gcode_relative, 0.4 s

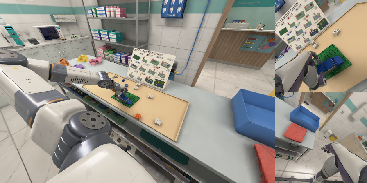R 351 -485 308, 0 0 -100, 100 0 0, 96, tips 15 -12 123, 21 106 124, 4 106 125, -13 107 122, -28 104 102. L 334 547 44, 0 -2 -100, -97 -25 1, 15, tips 17 -27 107, 20 -68 108, 6 -45 63, -10 -43 56, -22 -42 51. Base. Head 52 39. Camera 103 67 518, 48 61 -63, 78 -62 0

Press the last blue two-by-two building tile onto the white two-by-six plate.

T2 G91 G1 X2.6 Y-0.8 Z-0.9 A-0.2 B-0.2 C0.4 S0.0
